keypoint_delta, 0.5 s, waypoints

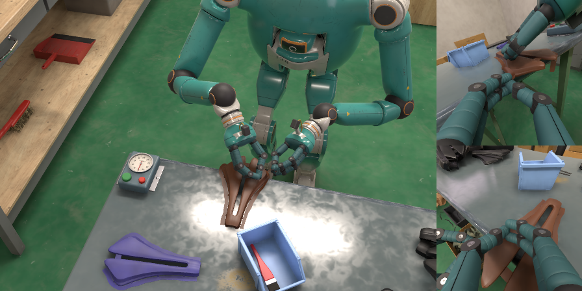R 82 1052 815, 37 55 -75, -89 -1 -45, 0, tips 0 -7 144, 12 2 146, -12 0 142. L 143 1084 861, -66 17 -73, -66 32 68, 0, tips 0 2 145, 12 -4 148, -12 -1 146. Camera 1089, -1 75 66, 100 2 0

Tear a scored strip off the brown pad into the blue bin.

R500520500500508505500508505t500501499i500500500m500504504 L501464470493521515487514513t500472480i500526484m500523486
